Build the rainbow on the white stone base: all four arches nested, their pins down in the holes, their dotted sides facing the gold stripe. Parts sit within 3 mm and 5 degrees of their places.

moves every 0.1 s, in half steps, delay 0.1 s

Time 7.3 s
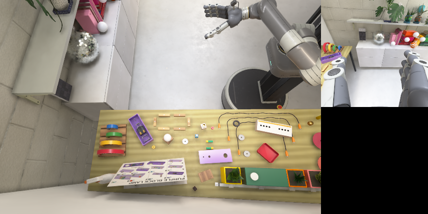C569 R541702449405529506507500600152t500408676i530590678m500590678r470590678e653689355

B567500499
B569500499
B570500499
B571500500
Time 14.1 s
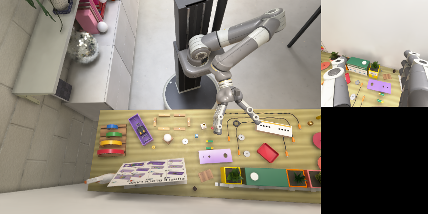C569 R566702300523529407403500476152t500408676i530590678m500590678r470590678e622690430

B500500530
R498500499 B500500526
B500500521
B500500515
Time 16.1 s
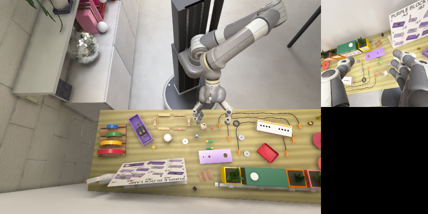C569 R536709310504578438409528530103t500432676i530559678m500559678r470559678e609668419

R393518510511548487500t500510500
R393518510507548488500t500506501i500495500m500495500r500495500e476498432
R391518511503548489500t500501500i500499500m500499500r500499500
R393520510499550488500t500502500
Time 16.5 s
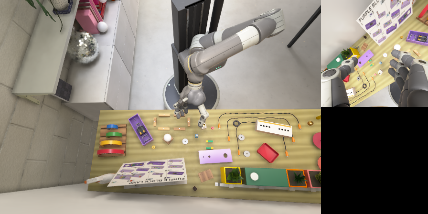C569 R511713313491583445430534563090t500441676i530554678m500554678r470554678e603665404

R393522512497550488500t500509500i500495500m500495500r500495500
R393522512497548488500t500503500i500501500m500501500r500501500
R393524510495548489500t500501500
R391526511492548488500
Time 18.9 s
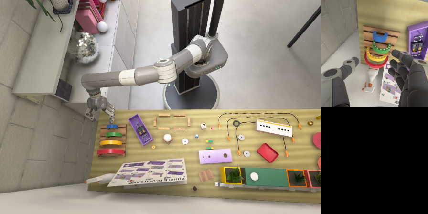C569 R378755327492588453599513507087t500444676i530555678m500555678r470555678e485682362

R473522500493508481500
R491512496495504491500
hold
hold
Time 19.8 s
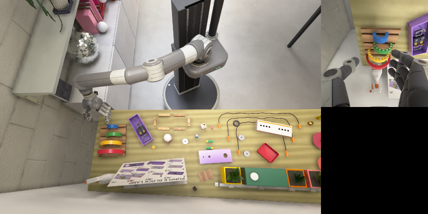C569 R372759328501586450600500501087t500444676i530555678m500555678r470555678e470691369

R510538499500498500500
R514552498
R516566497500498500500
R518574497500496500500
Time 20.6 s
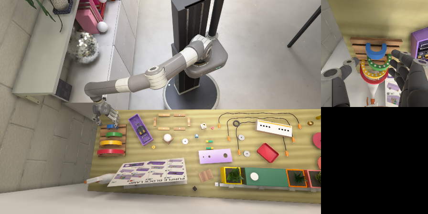C569 R378783326502586450600500504087t500444676i530555678m500555678r470555678e472700362

R502532493
R500518494
R499508496
R500502500
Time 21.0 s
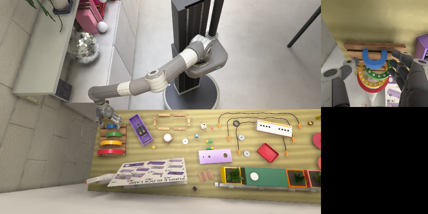C569 R379791324502586450600500504087t500444676i530555678m500555678r470555678e472704361

hold
R501498502500498500500
R500500500
hold
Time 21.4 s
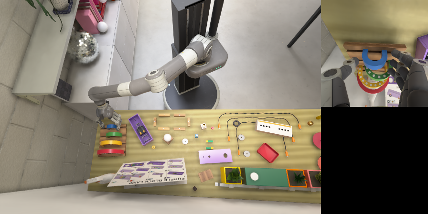C569 R379791324502586450600500505087t500444676i530555678m500555678r470555678e472704361

hold
hold
Rt500508500i500492500m500492500r500492500
Rt500512500i500488500m500488500r500488500
Ri500488500m500488500r500488500
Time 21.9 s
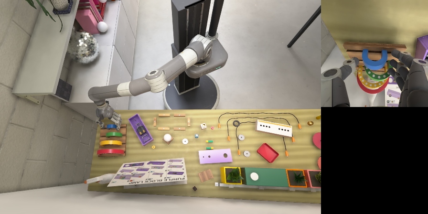C569 R379792324503586450600500505086t500444676i530554678m500554678r470554678e472704361

Rt500512500i500488500m500488500r500488500
Rt500512500i500488500m500488500r500488500
Rt500504500i500499500m500498500r500499500
Rt500514497i500496499m500492499r500496499
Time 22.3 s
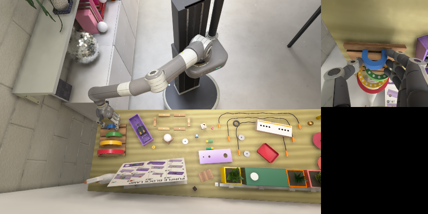C569 R379791324503586450600500505062t500456676i530539678m500542678r470539678e472704361

Rt500526492i500491497m500485496r500491497
Rt500531490i500487497m500481496r500487497
Rt500527491m500478495
Rt500527492i500489498m500468494r500489498
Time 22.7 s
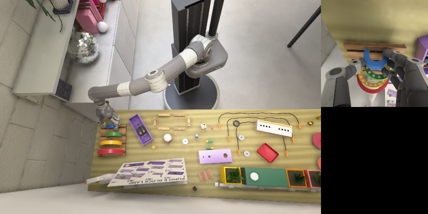C569 R379791324503586450600500505060t500464674i530530676m500547678r470530676e472704361

Rm500464493
Ri500493499r500493499
Rt500522493i500497500m500464493r500497500
Rt500519495i500501501m500470496r500501501
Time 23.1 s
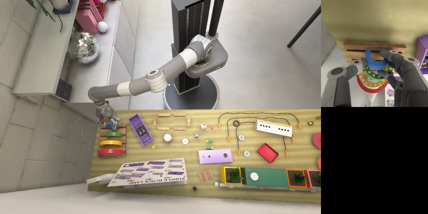C569 R379791324503586450600500505059t500467674i530520674m500550679r470520674e472704361

R500494500t500513497i500505502m500473497r500505502
R500482500t500510498i500506502m500475497r500506502
R502464499501500502500t500507499i500506502m500477497r500506502
R506444498t500506499i500505501m500478497r500505501
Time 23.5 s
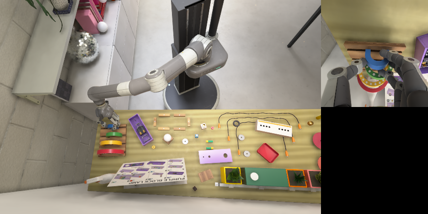C569 R379790324503586450600500505059t500466675i530523676m500549679r470523676e472703361

R520428496502496508500m500479497e537460485
R540418493506492515500t500507498i500503500m500478496r500503500
R567420481509486523500t500509498i500501500m500476496r500501500e598428465
R591434476510480528500t500513497i500499500m500475496r500499500e624408475
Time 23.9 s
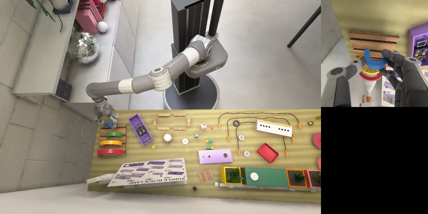C569 R383775323499587452600506508060t500463676i530527677m500546679r470527677e481694358

R605452476511478532500t500519495i500496499m500474495r500496499e635398492
R613468474511476532500t500520495i500495499r500495499e633398514
R618478474511472530500e623402535
R619484474508470529500t500518496i500499500m500477496r500499500e605404555
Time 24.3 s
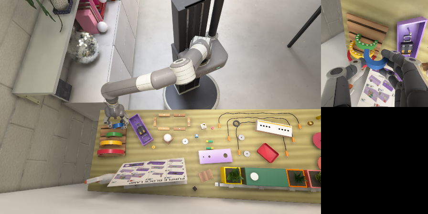C569 R405763318485589456593528525059t500463676i530525676m500545679r470525676e509672356

R619486472508470527500t500515496i500501500m500479496r500501500e590414568
R619488472507472525500t500512498i500503501m500480497r500503501e586436560
R619490472506470521500t500509498i500504501m500481497r500504501
R619492472505470517500
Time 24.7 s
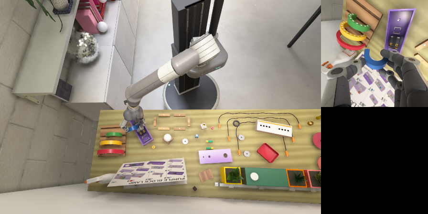C569 R431760312475587456577545546059t500464676i530524676m500546679r470524676e531654370

R615492473504470515500t500508498i500503500m500482497r500503500
R616492475504468513500t500509498i500501500m500478496r500501500
R616492475502468514500t500512498m500477496
R616492475501468512500t500516496i500497499m500475495r500497499
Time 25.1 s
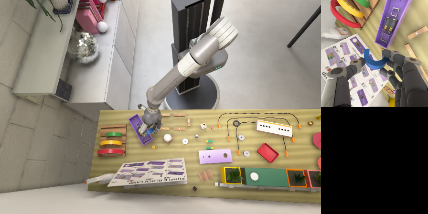C569 R457758306475585453557552564060t500463676i530528677m500546679r470528677e546646381

R616492475503468510500t500517495
R616492477502468508500
R617494479500466508500t500516496
R616496483500466506500
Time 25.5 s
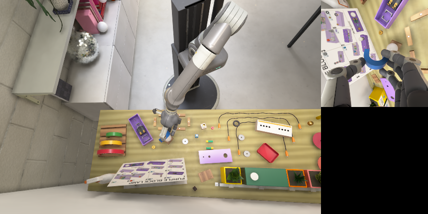C569 R484756300480583448534555576059t500463676i530526676m500545679r470526676e554642394

R617496487502466506500t500514496m500476495
R618498489502466506500
R617500493502466506500
R616500500501466504500
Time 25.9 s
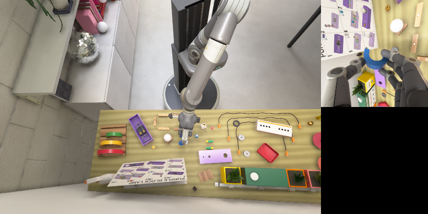C569 R510756297489583445510556582059t500463676i530525676m500545679r470525676e557639404

R618502505501464504500
R617504510503464503500
R615504510503466503500
R616506512505464503500
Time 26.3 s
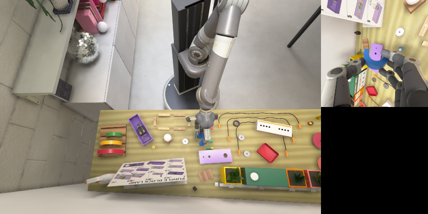C569 R537756298501583445485555582059t500463676i530525676m500545679r470525676e558637411

R615506517504464501500
R616506519504464501500
R616506519506464500500
R615508517511464501500
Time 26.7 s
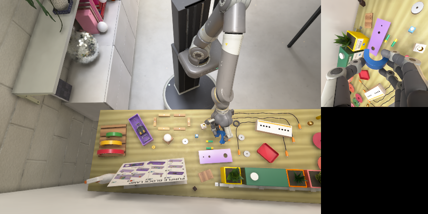C569 R563758302513585449462551577059t500463676i530525676m500545679r470525676e560637414

R613508517513464501500
R616508519515462500500
R615508517517462501500
R613508515519462501500
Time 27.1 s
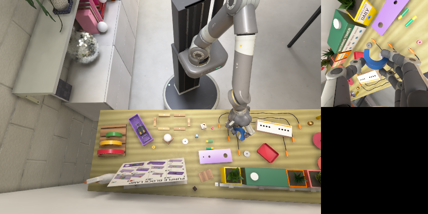C569 R590760306525590463441544567059t500463676i530525676m500545679r470525676e568640412

R613510515523462502500
R612510513530462502500
R612512511535462505500
R607514509537462506500
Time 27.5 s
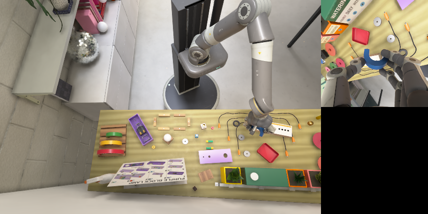C569 R616762310530595488422531554059t500463676i530525676m500545679r470525676e581648403

R594518508539466505500
R577520507537472504500
R568520505535476505500
R562526505533478505500
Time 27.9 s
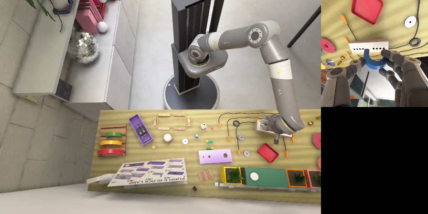C569 R637766313523595522408513538059t500463676i530525676m500545679r470525676e592664386

R552544502531480506500
R542554500528484504500
R525548501517490501500
R508536500
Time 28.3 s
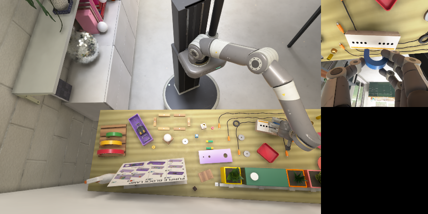C569 R649774315512588546403500524059t500463676i530525676m500545679r470525676e596687367

R501518502502500499500t500515497m500475495
hold
hold
hold
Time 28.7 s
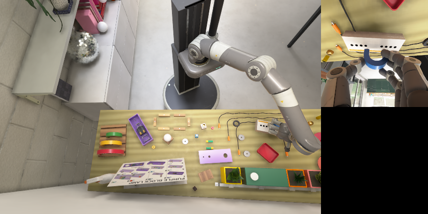C569 R650780315511586549403499523059t500463676i530525676m500545679r470525676e597692365

R506502500
R515508500
R511514501t500514497m500476495
R504514501
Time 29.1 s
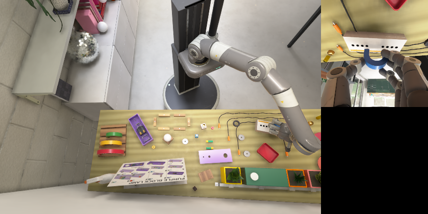C569 R651780315511586549403500523059t500463676i530525676m500545679r470525676e597694364

R500508500
hold
R500500500
hold
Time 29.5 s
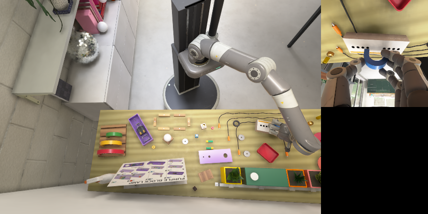C569 R652782315511586549403500523059t500463676i530525676m500545679r470525676e598695364

hold
R501502502500498500500t500513498i500501501r500501501
R501506502
R500508500t500513497
R500508500m500477495
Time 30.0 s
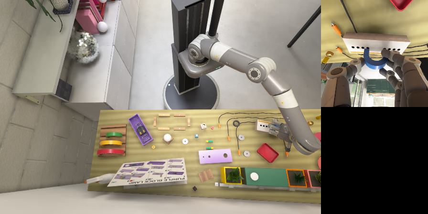C569 R652783316511586549402500522059t500462676i530526677m500544679r470526677e598695364

R500512500t500512497i500501500m500481496r500501500
R500514500t500511498m500482497
R500514500t500510498
R500508500i500501500m500480496r500501500
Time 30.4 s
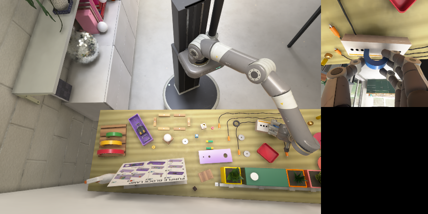C569 R652786316511586549402499522059t500462676i530527677m500545679r470527677e598697364

R500504500t500511498m500479496
Rt500512497m500478496
R500502500t500514497i500499500r500499500
Rt500515497m500477496
R500500500i500498499r500498499
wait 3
Rt500513497m500480496
Rt500505499m500492499
Rt500499500i500501500m500501500r500501500
Rt500498500i500502500m500502500r500502500
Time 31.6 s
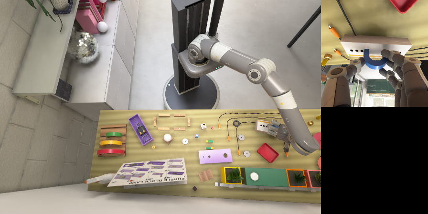C569 R652787316511586549402499522061t500461677i530526676m500546679r470526676e598697364

Rt500497500i500504500m500503500r500504500
Rt500496500i500505500m500503500r500505500
Rt500489499i500516501m500510499r500516501
Rt500484500i500523502m500515500r500523502
Rt500487500m500511500
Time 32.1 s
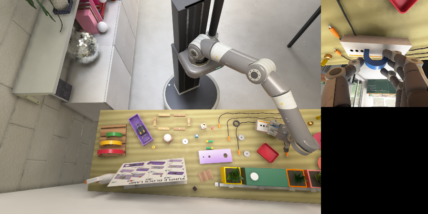C569 R652787316511586549402499522069t500457676i530532676m500550679r470532676e598697364

Rt500492500i500513501m500503500r500513501
Rm500496499
Rm500494499
Rm500495500
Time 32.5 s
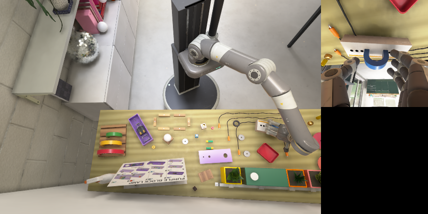C569 R652787316511586549402500522090t500445676i530552678m500558678r470552678e598697364

Ri500501500r500501500
hold
hold
R499486498t500493500i500507500m500506500r500507500
R496470495498500501500t500485500i500516500m500515500r500516500
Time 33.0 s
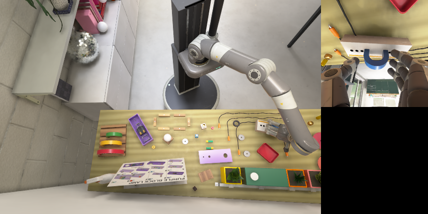C569 R652787316511586549402500522086t500445676i530553678m500554678r470553678e598697364

R481444491489506497500t500482500i500518500m500517500r500518500
R463428488480512495500
R451436489473518493500
R445460489469520492500
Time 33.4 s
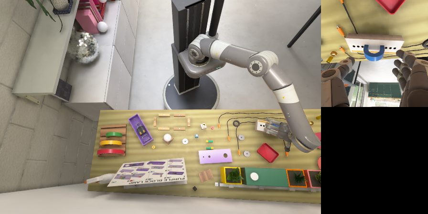C569 R648776314515590541404504526117t500429677i530570678m500569679r470570678e597684370

R441472490469522492500
R430474489467526493500
R417476486465528494500
R407480487465532495500
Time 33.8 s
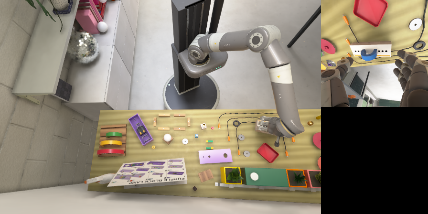C569 R635768310526595515411518541121t500427676i530571678m500571678r470571678e592663387

R396482486465538495500
R391484484467540495500
R387486485472538498500
R387490483477538498500
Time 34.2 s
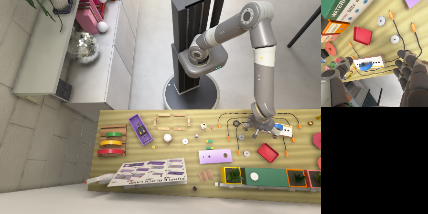C569 R612764306531593482426536556121t500426676i530571678m500571678r470571678e580648402

R388490480479540500500
R386490479483540499500
R386490481487538498500
R386490479489538499500e475490507
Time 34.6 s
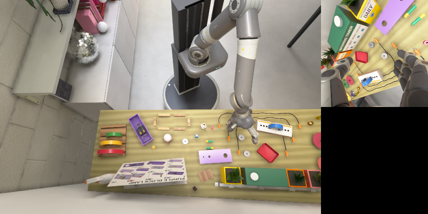C569 R587761302524588459445547569121t500426676i530571678m500571678r470571678e568641409

R386490479492536500500e484494503
R388490478493536498500e484496496
R386490479495536497500e489498491
R382492482497536497500
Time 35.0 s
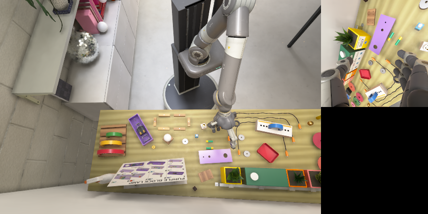C569 R561759297513584448467553578121t500426676i530571678m500571678r470571678e562639410

R385492483497536497500
R383494486497536497500
R383494490497536497500
R384496496498536494500
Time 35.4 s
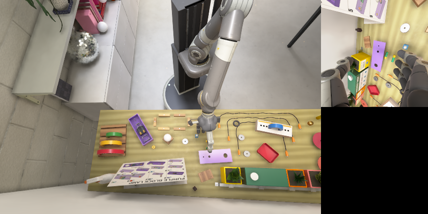C569 R534757294500583444491556583121t500426676i530571678m500571678r470571678e560639405

R384498500498534494500
R383500505498534494500
R382500511500536494500
R384500515500536494500
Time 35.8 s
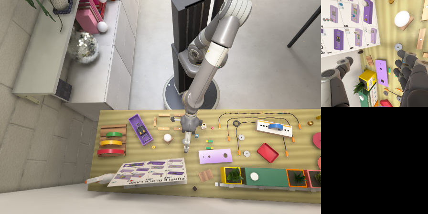C569 R507757294490582444517557581121t500426676i530571678m500571678r470571678e558641398

R384502517500534492500
R383504519499534490500
R383506521499532490500
R386506523499532490500
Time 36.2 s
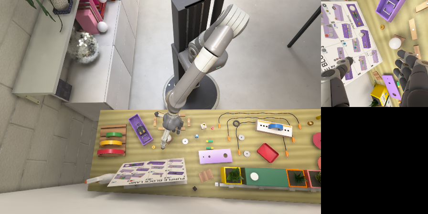C569 R481757297481584449542554573121t500426676i530571678m500571678r470571678e554644388

R384506525499532490500
R384506525499532488500
R384506525498532486500
R384506525497532482500
